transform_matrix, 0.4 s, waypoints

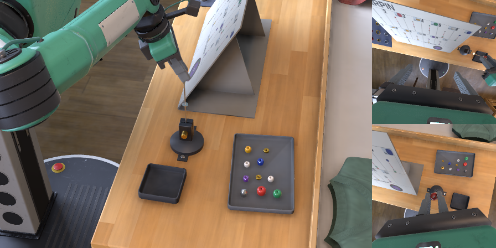R 454 -163 1068, 38 13 -92, 34 -94 0, 18. L 420 80 1219, 0 0 -100, 0 -100 0, 110. Camera 652 -1160 1901, -14 70 -70, 99 16 -3
right matrix: 0.863 0.337 0.377 0.454 0.309 -0.942 0.134 -0.163 0.400 0.001 -0.917 1.068; gripper: 0.018
left matrix: 1.000 0.000 0.000 0.420 0.000 -1.000 0.001 0.080 0.000 -0.001 -1.000 1.219; gripper: 0.110

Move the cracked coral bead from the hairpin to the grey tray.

right matrix: 0.863 0.337 0.377 0.476 0.309 -0.942 0.133 -0.169 0.400 0.002 -0.917 1.103; gripper: 0.013
left matrix: 1.000 0.000 0.001 0.419 0.000 -1.000 0.000 0.081 0.001 0.000 -1.000 1.219
